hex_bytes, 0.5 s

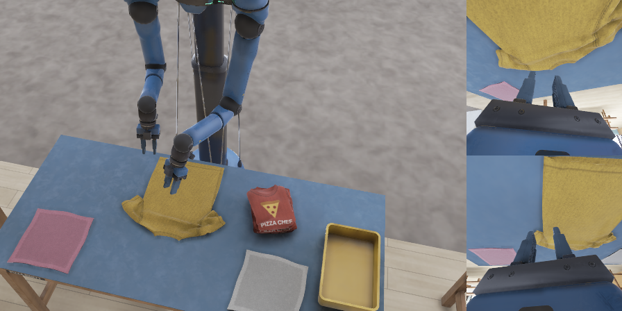R -350 1533 1307, -3 94 -34, 100 4 0, 36. L -238 1523 1097, -28 91 -31, 66 -5 -75, 36. Base. Camera 1691, 1 77 64, 100 -1 0

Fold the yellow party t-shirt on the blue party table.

ADD9696C486E84DA779D870459F8038218007089E6800800800
